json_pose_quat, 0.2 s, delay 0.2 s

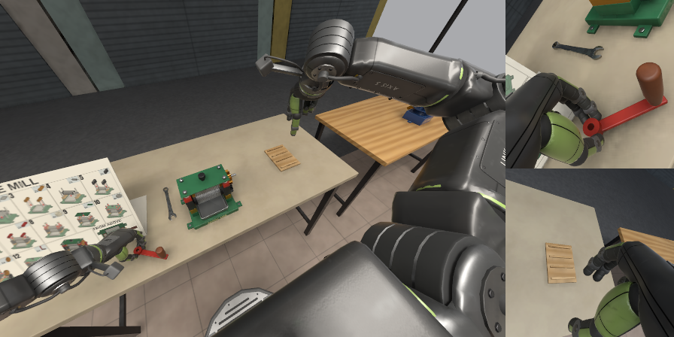R 413 -338 1157, 1 0 -100, 82 -57 1, 58, tips 15 10 124, 24 83 125, 6 83 125, -10 41 66, -21 39 59. L 431 213 829, 0 -1 -100, -83 55 0, 15, tips 14 -31 124, 23 -60 125, 6 -62 125, -9 -40 59, -21 -40 53. Base. Head -28 47. Camera 93 -38 1423, 60 -32 -73, -47 -88 0
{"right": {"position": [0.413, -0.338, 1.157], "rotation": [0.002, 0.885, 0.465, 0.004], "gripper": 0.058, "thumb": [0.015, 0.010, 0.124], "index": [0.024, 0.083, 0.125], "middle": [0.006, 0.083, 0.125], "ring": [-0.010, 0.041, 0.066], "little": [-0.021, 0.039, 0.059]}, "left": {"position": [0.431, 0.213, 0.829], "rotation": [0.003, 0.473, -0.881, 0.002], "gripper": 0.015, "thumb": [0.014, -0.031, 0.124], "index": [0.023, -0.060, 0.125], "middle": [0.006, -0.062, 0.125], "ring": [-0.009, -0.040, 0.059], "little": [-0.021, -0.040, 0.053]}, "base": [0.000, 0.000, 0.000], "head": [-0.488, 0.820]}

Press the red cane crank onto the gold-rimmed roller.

{"right": {"position": [0.412, -0.338, 1.157], "gripper": 0.057, "thumb": [0.015, 0.011, 0.124], "index": [0.024, 0.084, 0.126], "middle": [0.006, 0.084, 0.125]}, "left": {"position": [0.431, 0.213, 0.850], "rotation": [0.003, 0.474, -0.880, 0.002], "gripper": 0.001, "thumb": [0.018, -0.056, 0.115], "index": [0.022, -0.047, 0.120], "middle": [0.005, -0.050, 0.119], "ring": [-0.010, -0.042, 0.057], "little": [-0.021, -0.041, 0.051]}}
